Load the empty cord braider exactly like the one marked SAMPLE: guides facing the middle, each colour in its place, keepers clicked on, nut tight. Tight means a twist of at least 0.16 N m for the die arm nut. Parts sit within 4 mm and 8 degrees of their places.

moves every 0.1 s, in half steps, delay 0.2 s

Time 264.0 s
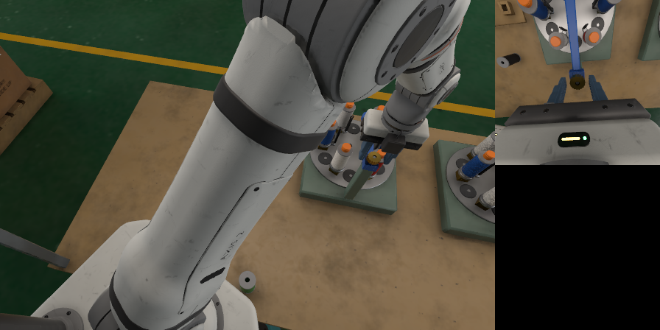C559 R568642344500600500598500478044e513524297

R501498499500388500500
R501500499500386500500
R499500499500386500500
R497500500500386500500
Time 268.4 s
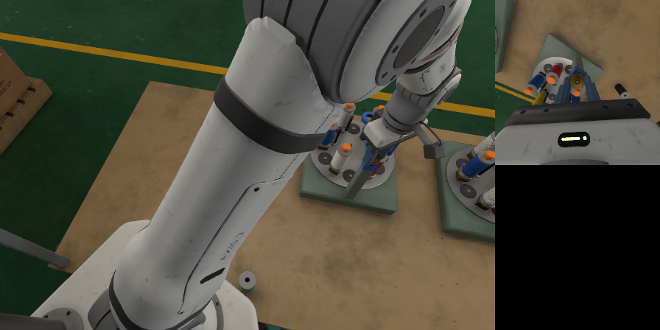C559 R568642344499600500409499458027e513524297

R501500499500614500500
R500500500500606500500
R500500500500568500500
hold
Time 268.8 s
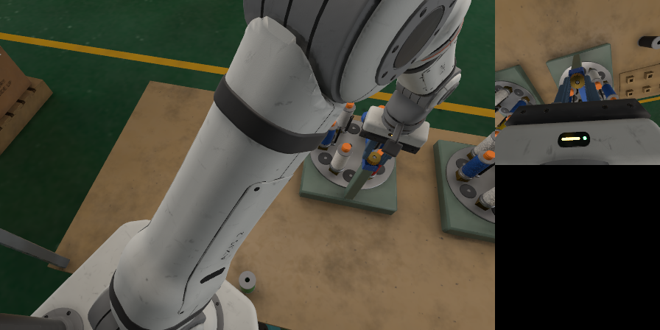C559 R568642344499600500413499549027e513524297

hold
hold
R500500500500500500517
hold
hold
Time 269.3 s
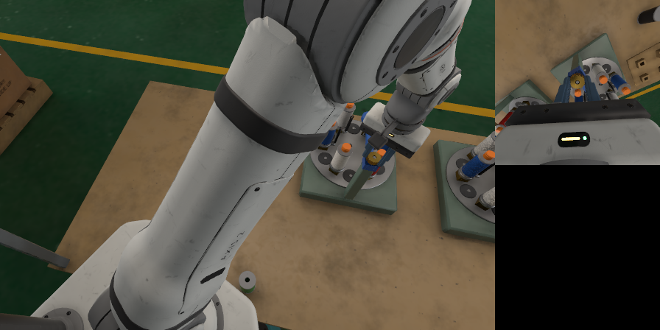C559 R568642343499600500424499565027e513524297

hold
hold
hold
R500500500500474500500
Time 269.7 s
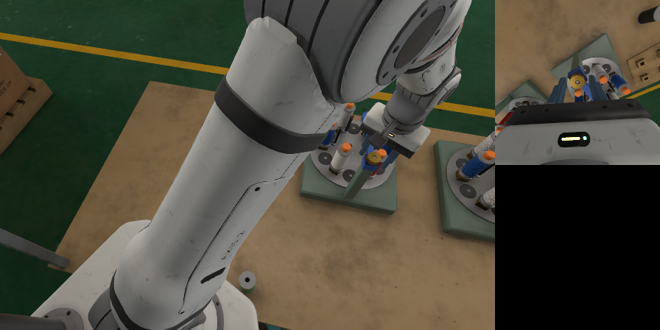C559 R568642344499600500424499565044e513524297

R500500500500430500500
R500500500500398500500
R500500500500388500500
R499500499500386500500
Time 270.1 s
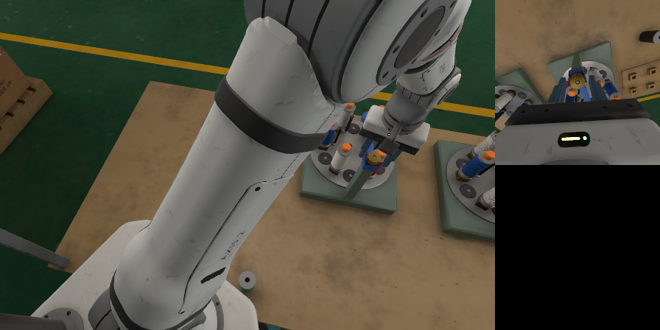C559 R568642344499600500411499545044e513524297

R499500499500386500500
R500498500500386500500
R500498500500386500500
R500500500500386500500
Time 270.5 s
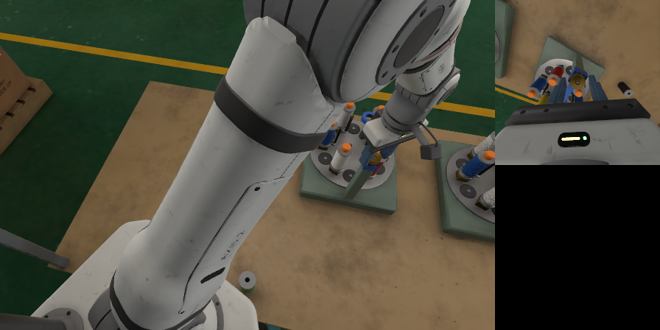C559 R568642343500600500411500454044e513524297

R500500500500388500500
R500500500500388500500
R500500500500386500500
R499500499500386500500
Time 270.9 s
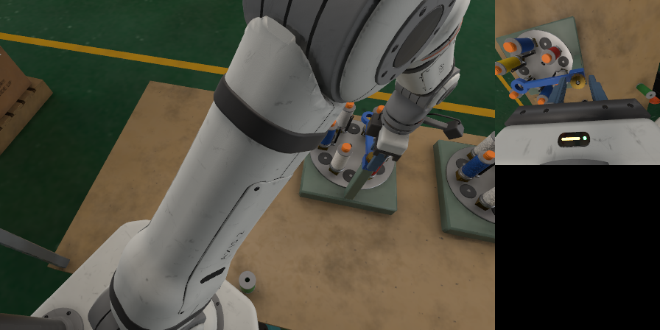C559 R568642344500600500465500406044e513524297

R500500500499386501500
R500498500499386501500
R500500500500386500500
R500500500500386500500
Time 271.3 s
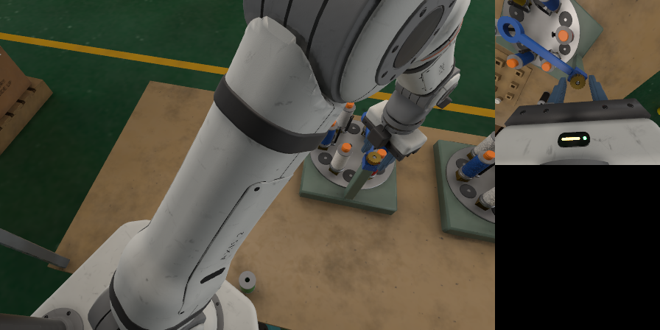C559 R568642344500600500547500412044e513524297

R499500499500386500500
R500500500500388500500
R501498499500388500500
R500498500500386500500
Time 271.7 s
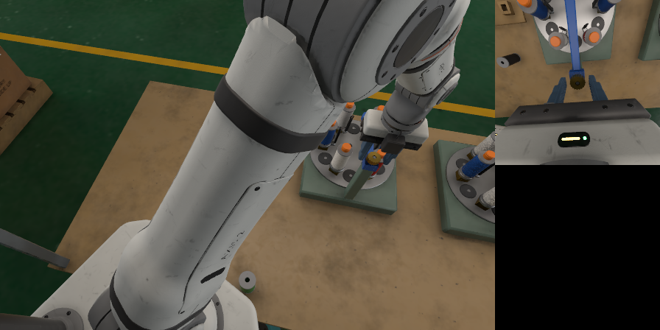C559 R568642344500600500599500488044e513524298

R500500500500386500500
R500500500500386500500
R500500500500386500500
R499500499500386500500
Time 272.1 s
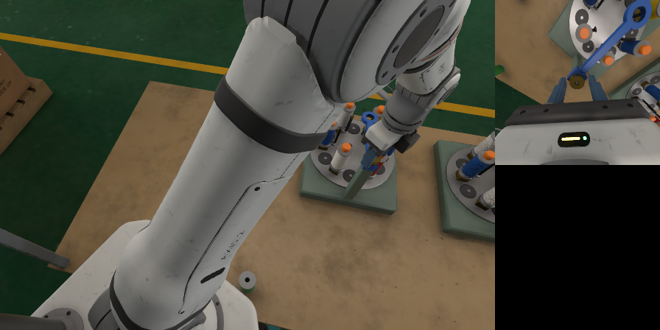C559 R568642344500600500575500566044e513524297

R499500499500386500500
R500498500500386500500
R500498500500388500500
R500500500500412500500
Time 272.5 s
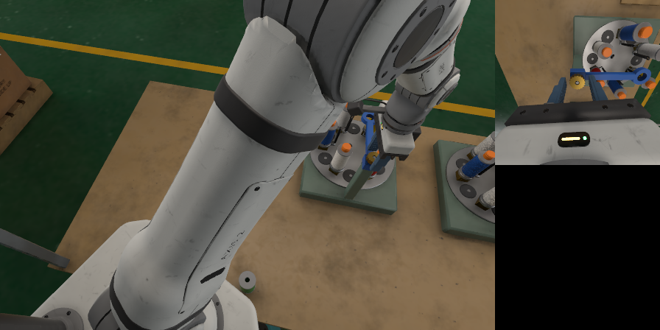C559 R568642343500600500500500600044e513524297

R500500500500456500500
hold
hold
R500500500500502500460
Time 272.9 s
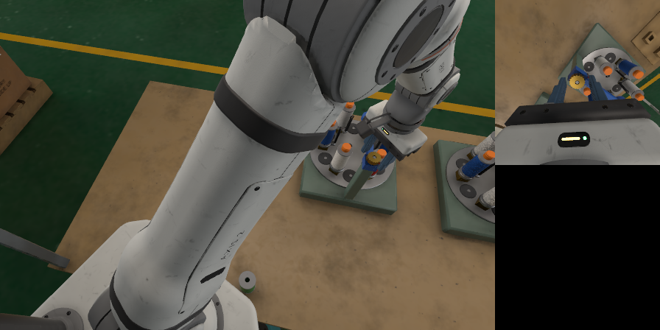C559 R568642344500600500451500587044e513524298

R500500500500500500460
R500500500500500500460
R499500499500500500463
hold
hold
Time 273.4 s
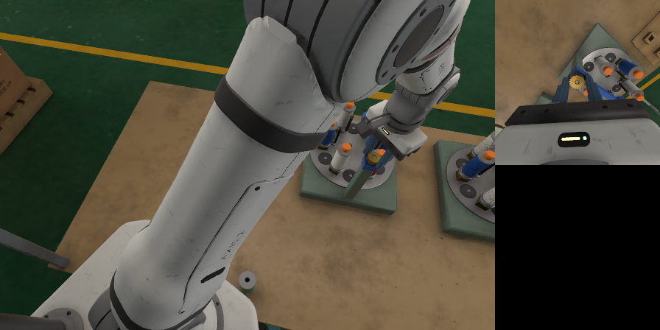C559 R568642344500600500451500587028e513524298

R500500500500508500500
R500500500500548500500
R500500500500590500500
R500500500500610500500
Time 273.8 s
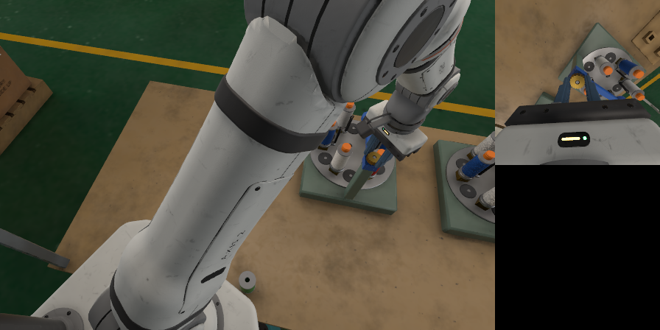C559 R568642343500600500453500588027e513524298

R499500501500612500500
R499500501500614500500
R499500501500614500500
R499500501500614500500
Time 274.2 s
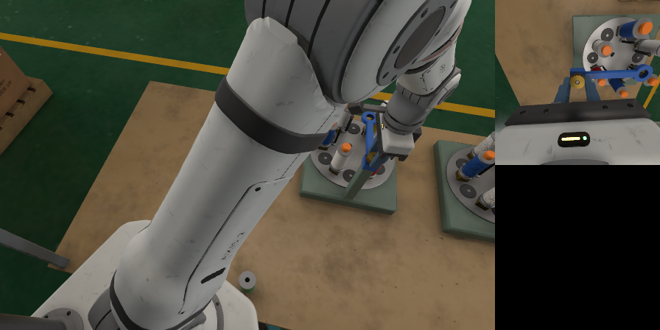C559 R568642343500600500525500597027e514524297

R500500503500614500500
R500500503500614500500
R500500503500614500500
R500500503500614500500
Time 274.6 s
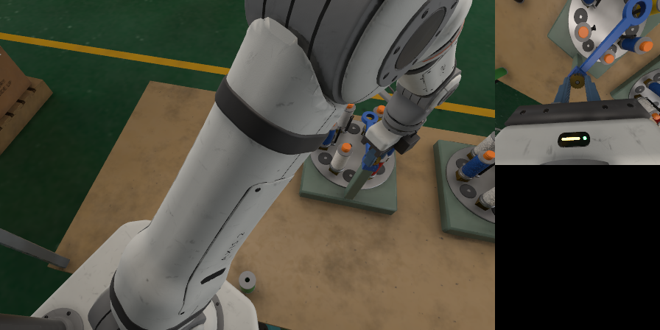C559 R568642343499600500589501545027e514524297

R500500503500612500500
R501500504500612500500
R503500503499614499500
R503500503499614499500
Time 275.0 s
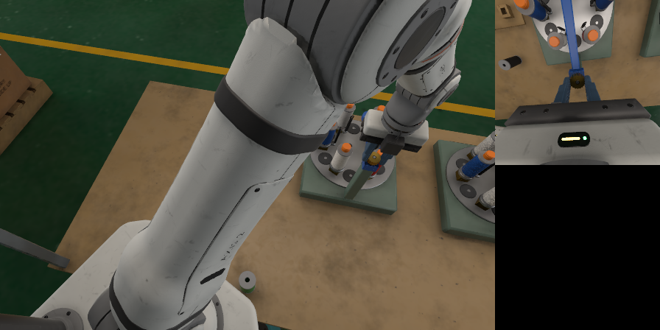C559 R568642343499600500593501464027e513524297

R503500503501614499500
R503500503500614497500
R504500502499614499500
R503500500500614500500
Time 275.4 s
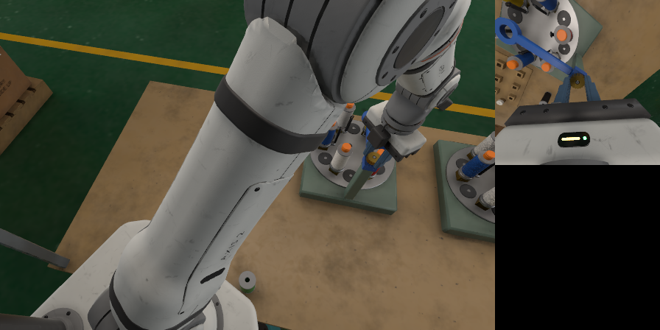C559 R568642343499600500534500406027e514524297

R503500500500614500500
R503500500499614499500
R503500500499614499500
R503500500499614499500
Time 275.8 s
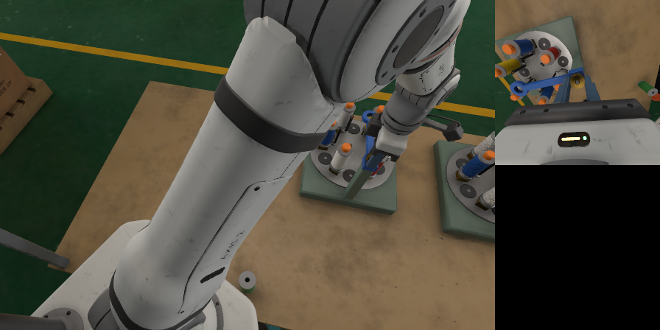C559 R568642343499600500452500412027e514524297

R501500499500614500500
R501500499500612500500
R501500499500612500500
R501500499500614500500
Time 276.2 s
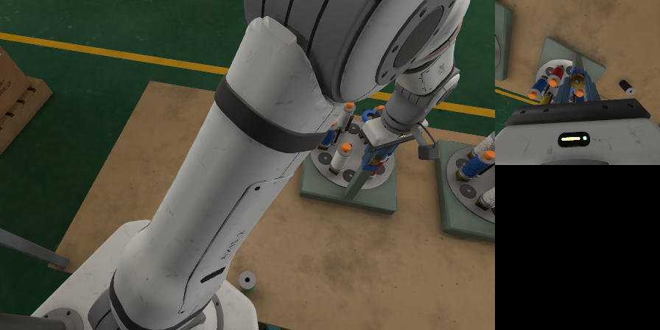C559 R568642344499600500403499478027e514524298

R501500499500608500500
R500500500499568499500
hold
hold
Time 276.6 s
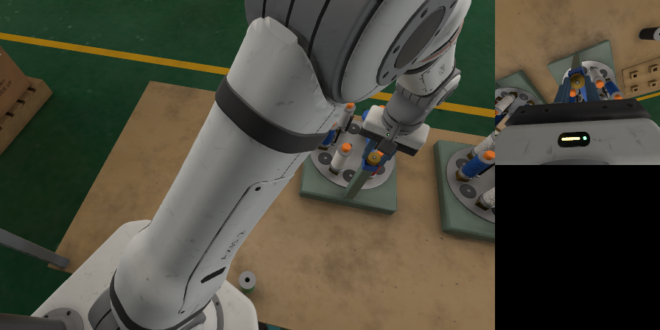C559 R568642344499600500417499556027e514524297

R500500500500500500500
hold
hold
R500500500500500500516
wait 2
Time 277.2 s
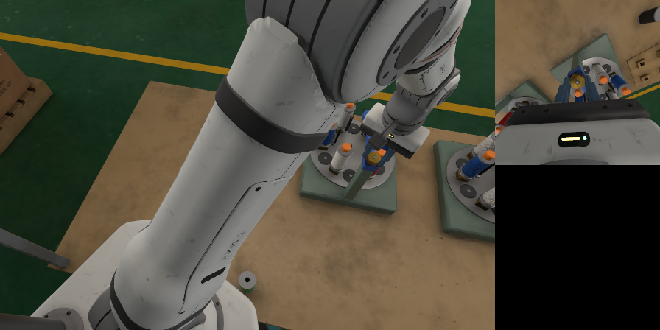C559 R568642344499600500424499565027e514524298

hold
R499500499500492500500
R499500499500454500500
R500498500500412500500
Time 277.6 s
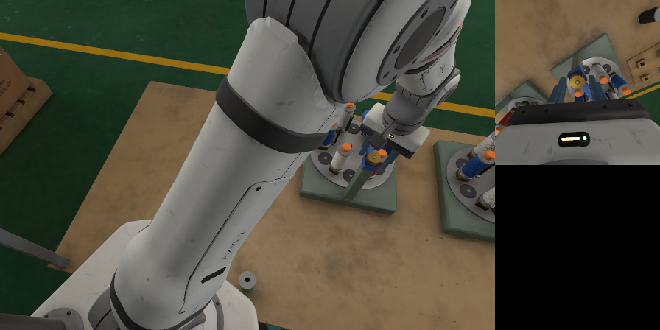C559 R568642344499600500424499565043e514524298

R500498500500392500500
R500500500500388500500
R500500500500388500500
R500500500500388500500
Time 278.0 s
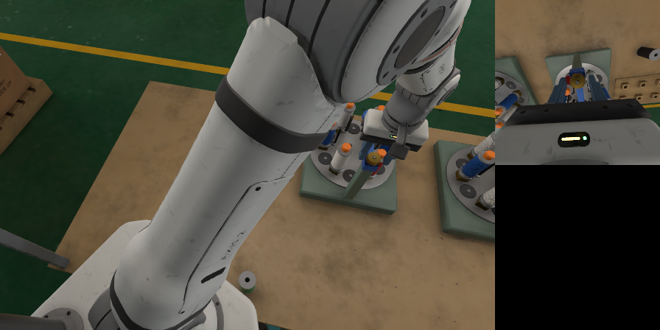C559 R568642344499600500404499526043e514524298

R500500500500388500500
R499500499500388500500
R500500500500388500500
R500498500500388500500
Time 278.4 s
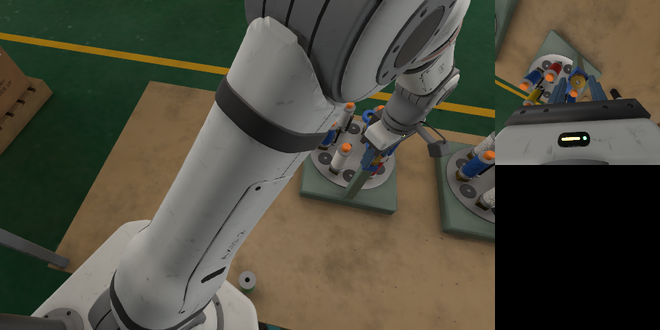C559 R568642344500600500422500438043e514524298

R500498500500388500500
R500500500500388500500
R500500500500388500500
R500500500500388500500
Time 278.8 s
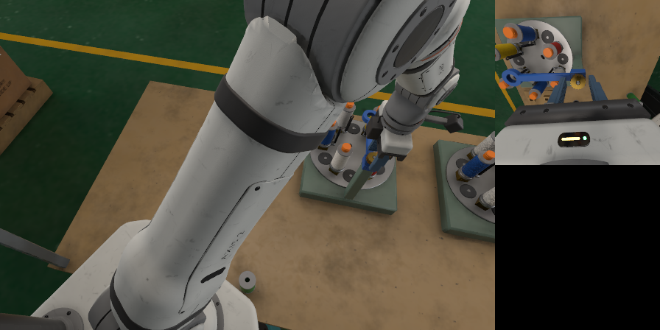C559 R568642344500600500483500401043e513524297

R499500499500388500500
R499500499500388500500
R501498499500388500500
R501498499500396500500
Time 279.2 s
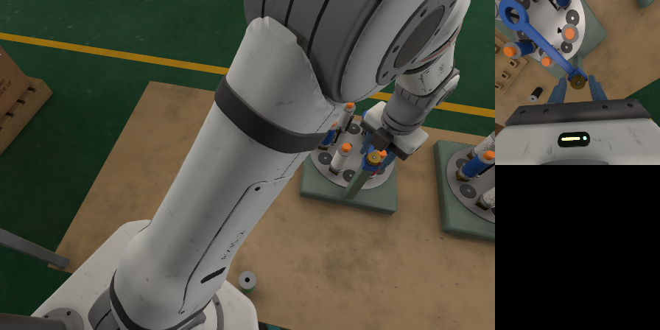C559 R568642344500600500570500429043e513524297

R500500500500436500500
R499500501499476499500
hold
hold
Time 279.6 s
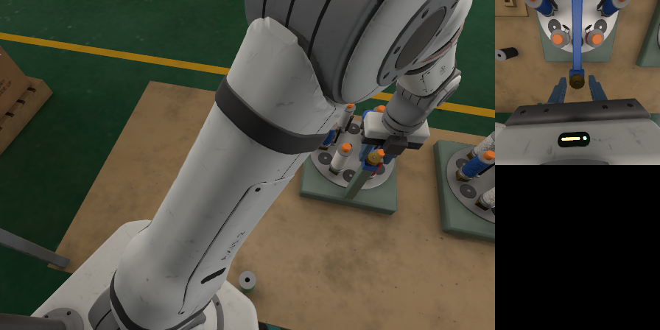C559 R568642343499600501599501489043e514524297

R501500499500502500460
R501500499500502500460
R500500500500500500460
R499500499500500500460
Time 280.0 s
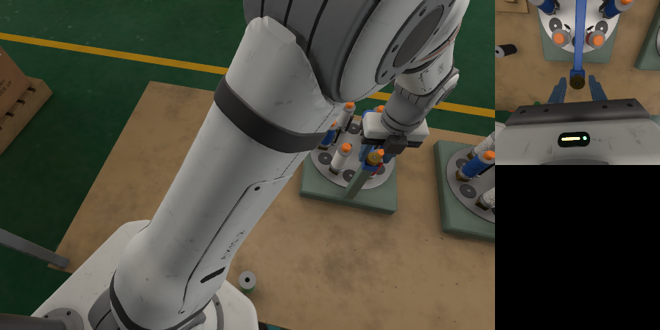C559 R568642344500600500600500491043e513524298

R499500499500500500468
hold
R501500499500508500500
R501500499500548500500
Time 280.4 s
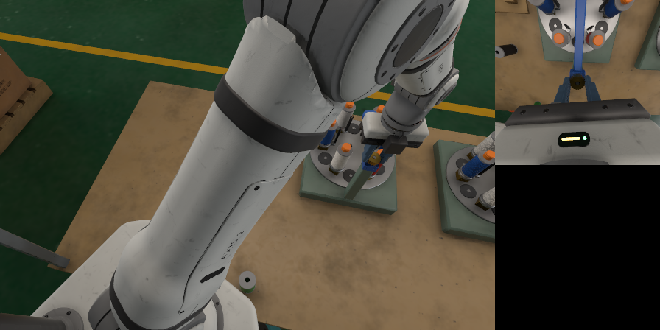C559 R568642344500600500600500491027e513524298

R501500499500592500500
R500500500500614500500
R500500500500618500500
R500500500500618500500
